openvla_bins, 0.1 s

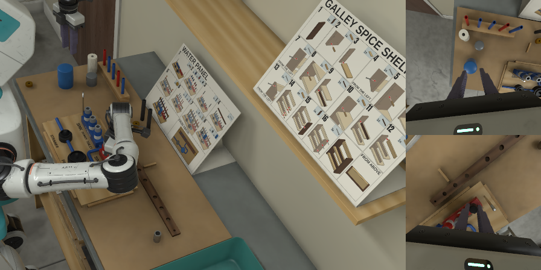R -288 113 1802, -15 70 69, -27 64 -71, 23. L -505 -332 2028, -16 70 69, 72 56 -41, 40. Base. Camera 1452, 15 -70 -69

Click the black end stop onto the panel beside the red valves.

128 128 128 128 128 128 74 128 128 128 128 128 128 79 128 128 128
